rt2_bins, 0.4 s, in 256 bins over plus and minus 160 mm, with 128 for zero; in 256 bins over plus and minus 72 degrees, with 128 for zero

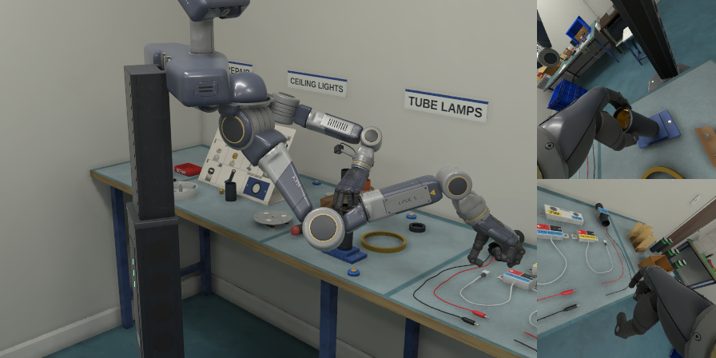R 585 -501 192, 0 1 -100, 92 -40 0, 34, tips 15 13 111, 15 81 112, 7 43 74, -10 40 66, -21 39 59. L 469 47 138, 1 -3 -100, 86 52 -1, 43, tips 16 -17 124, 24 -75 126, 6 -75 126, -10 -43 56, -22 -42 51. Base. Camera -346 -1639 858, 30 90 -31, 95 -32 0

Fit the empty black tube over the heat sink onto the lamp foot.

0 128 128 128 128 128 128 163 128 128 128 128 128 128 128 128 128 128 128 128 128 128 128 128 128 128 128 128 128 123 128 131 128 128 125 128 128 125 128 128 128 128 128 128 128 128 128 128
